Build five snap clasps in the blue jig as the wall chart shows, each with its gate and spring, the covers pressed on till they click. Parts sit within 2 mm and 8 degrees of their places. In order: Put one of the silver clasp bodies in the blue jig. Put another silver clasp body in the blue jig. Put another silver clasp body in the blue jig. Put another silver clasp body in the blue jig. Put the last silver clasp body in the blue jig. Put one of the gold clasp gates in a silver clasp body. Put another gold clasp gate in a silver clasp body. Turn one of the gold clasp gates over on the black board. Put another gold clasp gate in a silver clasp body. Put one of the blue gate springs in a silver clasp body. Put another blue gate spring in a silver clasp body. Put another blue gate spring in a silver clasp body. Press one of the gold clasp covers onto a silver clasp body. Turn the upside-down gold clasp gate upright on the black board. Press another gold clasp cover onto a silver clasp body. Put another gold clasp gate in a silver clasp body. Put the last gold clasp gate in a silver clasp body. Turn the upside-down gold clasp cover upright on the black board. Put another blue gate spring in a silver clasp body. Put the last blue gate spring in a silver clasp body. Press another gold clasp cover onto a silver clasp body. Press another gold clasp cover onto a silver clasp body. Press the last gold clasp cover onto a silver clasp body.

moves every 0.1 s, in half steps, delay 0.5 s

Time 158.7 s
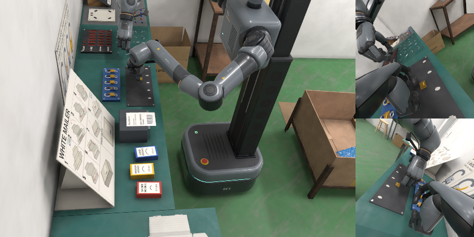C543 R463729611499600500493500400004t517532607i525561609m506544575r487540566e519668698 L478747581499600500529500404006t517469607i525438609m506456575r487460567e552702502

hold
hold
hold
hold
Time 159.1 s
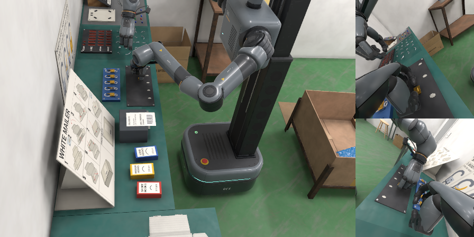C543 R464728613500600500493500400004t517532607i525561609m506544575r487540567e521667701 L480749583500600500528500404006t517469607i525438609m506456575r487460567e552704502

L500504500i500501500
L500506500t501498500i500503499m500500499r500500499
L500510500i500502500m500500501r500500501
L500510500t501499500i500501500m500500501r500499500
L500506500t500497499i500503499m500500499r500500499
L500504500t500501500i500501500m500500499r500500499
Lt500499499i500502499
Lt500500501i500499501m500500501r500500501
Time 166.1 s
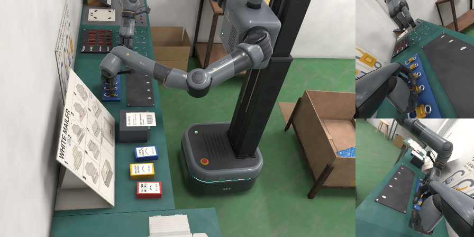C543 R464728613500600500493500400004t517532607i525561609m506544575r487540567e521667701 L450749559500600500532500405000t517464607i525443609m506455563r487458557e540697513

L502500501
L504500501
L502502501
L502504501
L502504501
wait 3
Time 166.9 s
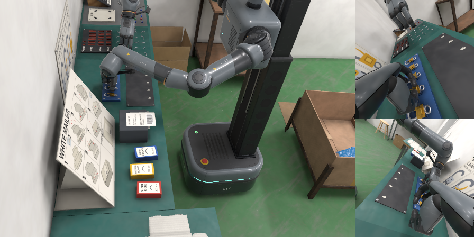C543 R464728613500600500493500400004t517532607i525561609m506544575r487540567e521667701 L450748559500600500532500405000t517464608i525443609m506455563r487458557e540697513

Rt500494500i500506500 Lt501497499i500503499
Rt500489501i501511500 Lt501500500i500501500
Rt500486501i501515500 Lt500501500i500499500
Rt500489501 Lt500502500i500498500
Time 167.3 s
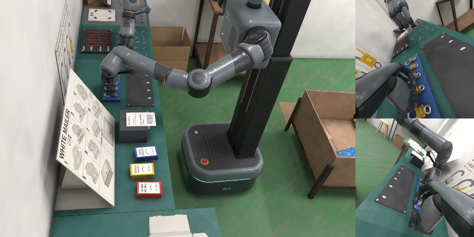C543 R464728613500600500493500400004t517532607i525561609m506544575r487540567e521667701 L450748559500600500532500405000t517464607i525443609m506455563r487458557e540697513

Rt500493500 Lt500503500i500497500
Lt500504500i500496500
Ri500501500 Lt500510500i501492500m500501504r500501504
Lt500513499i501487500m500502507r500501505
Lt500516500i501485500m500502508r500501505
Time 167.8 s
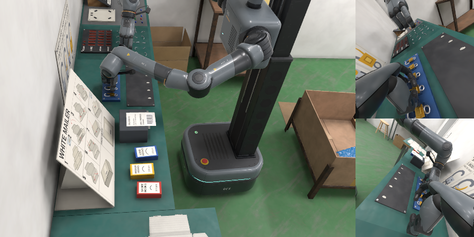C543 R464728613500600500493500400022t517520608i526573609m506544575r487540567e521667701 L450749559500600500532500405000t517465608i525443609m506455563r487458557e540698513

Lt500510500i501489500m500500507r500501506
L500500500t500506501i501492500m500499505r500501505
Li500497500
hold
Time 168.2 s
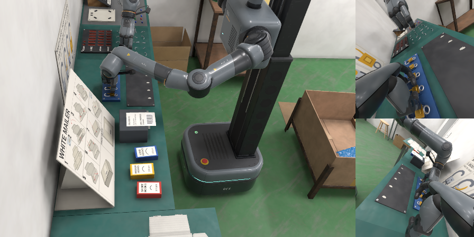C543 R464728613500600500493500400028t517515608i527577609m506544575r487540567e521667701 L450749559500600500532500405009t517471607i525436609m506456565r487458559e540698513

Lm500500501r500500501
Lt500501500
hold
L500498500
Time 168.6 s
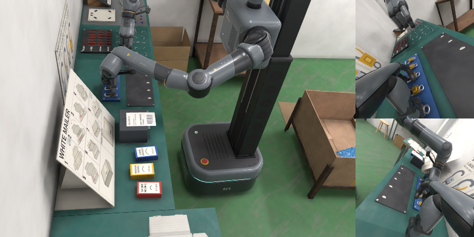C543 R464728613500600500493500400028t517515608i527577609m506544575r487540567e521667701 L450749559500600500532500405028t517484607i527423609m506456574r487460565e540698513

L500496500
L500494500
L500490500
L508482496
L520472490
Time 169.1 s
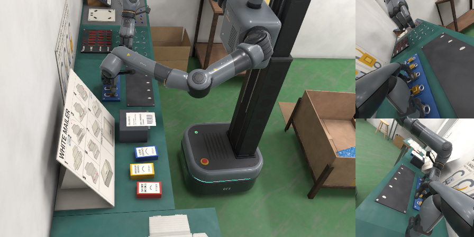C543 R464728613500600500493500400028t517515608i527577609m506544575r487540567e521667701 L450749559500600500532500405029t517485608i527423609m506456575r487460567e540698513

L539464477500502500500
L560460467
L575462460500502500500
L581464455501504498500e567486432
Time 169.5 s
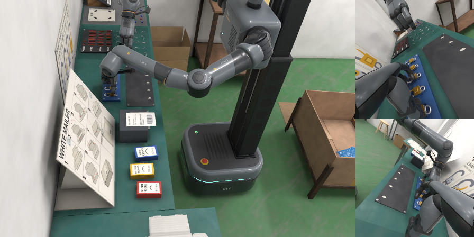C543 R464728613500600500493500400028t517515608i527577609m506544575r487540567e521667701 L450747559500600500532500405029t517485608i527422609m506456575r487460567e540697513

L580468457e567480438
L572474461
L561480468501502498500
L549484474
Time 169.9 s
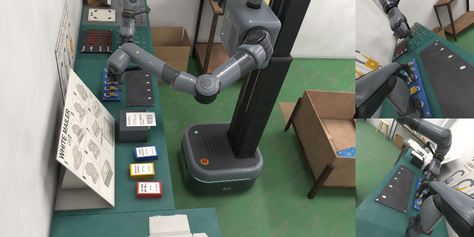C543 R464728613500600500493500400028t517515608i527577609m506544575r487540567e521667701 L460739554499600500531500405029t517485608i527422609m506456575r487460567e547696504

L534490480501502498500
L522494486
L513496494
hold
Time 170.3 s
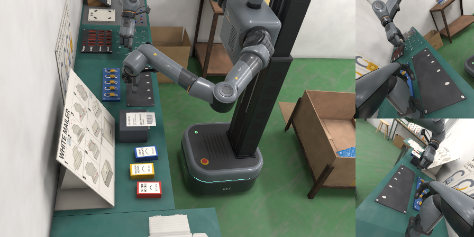C543 R464728613500600500493500400028t517515608i527577609m506544575r487540567e521667701 L476733545499600499529500404029t517485608i527422609m506456575r487460567e561693490

hold
hold
hold
hold
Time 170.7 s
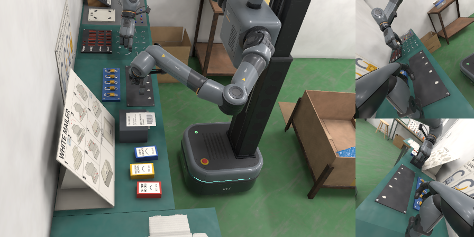C543 R464728613500600500493500400028t517515608i527577609m506544575r487540567e521667701 L483731541500600500528500404029t517485608i527422609m506456575r487460567e569691486

hold
hold
hold
hold
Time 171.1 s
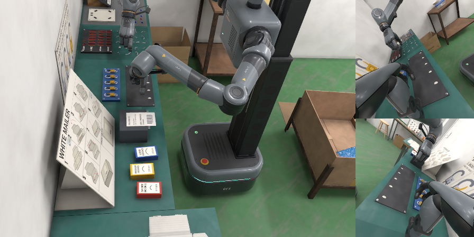C543 R464728613500600500493500400028t517515608i527577609m506544575r487540567e521667701 L483731541500600500528500404029t517485608i527422609m506456575r487460567e569691485

hold
hold
hold
hold
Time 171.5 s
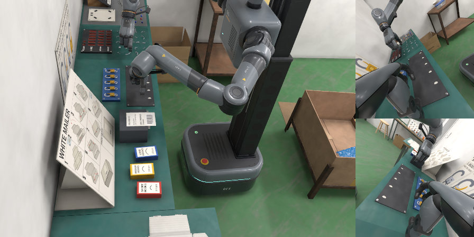C543 R464728613500600500493500400028t517515608i527577609m506544575r487540567e521667701 L483731541500600500528500404029t517485608i527422609m506456575r487460567e569691485

done
